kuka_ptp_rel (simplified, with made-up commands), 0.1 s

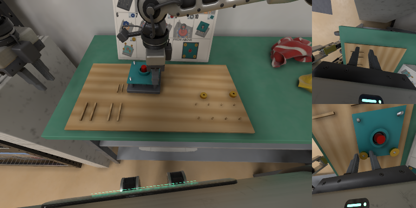R joints 106 19 -109 96 -76 75 167, 430 -38 80, 0 0 -100, 100 -7 0, 31. L joints 104 64 -97 113 98 -93 125, 398 276 127, 0 0 -100, 97 -25 0, 28. Torso joints 380. Base. Head -6 56. Camera 111 -8 391, 56 -6 -83, -11 -99 0

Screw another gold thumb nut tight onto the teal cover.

R: PTP_REL {A1 0.49, A2 1.03, A3 0.43, A4 0.58, A5 0.34, A6 0.70, A7 -2.39}
L: PTP_REL {A1 -0.01, A2 -0.07, A3 -0.01, A4 -0.05, A5 0.00, A6 -0.01, A7 0.01}
L: GRIP(27.0)
